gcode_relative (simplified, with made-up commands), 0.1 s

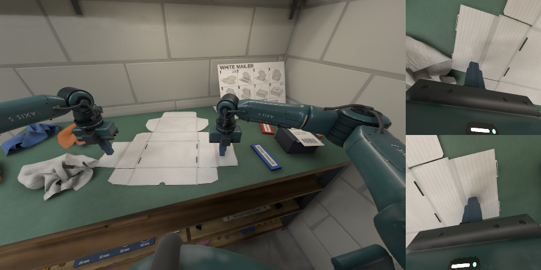R 485 -173 855, 3 -1 -100, -19 -98 0, 0. L 546 254 887, 4 -1 -100, -14 -99 0, 0. Base. Camera 114 -17 1245, 78 -16 -61, -20 -98 0

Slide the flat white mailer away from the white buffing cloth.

T2 G91 G1 X-3.3 Y19.6 Z2.1 A-0.1 B-0.1 C1.6 S0.0
